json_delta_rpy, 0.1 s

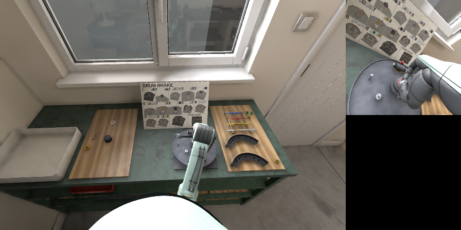R 507 -252 100, -3 0 -100, 89 -46 -3, 0, tips 22 43 127, 25 69 128, 8 54 76, -13 52 67. Base. Head -14 48. Camera 107 -20 803, 65 -16 -74, -25 -97 0

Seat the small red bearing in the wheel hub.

{"arm": {"position": {"x": -0.3, "y": 0.2, "z": 0.5}, "thumb": {"thumb_x": 0.1, "thumb_y": -2.2, "thumb_z": 1.1}, "index": {"index_x": -0.2, "index_y": 1.8, "index_z": 0.6}}}
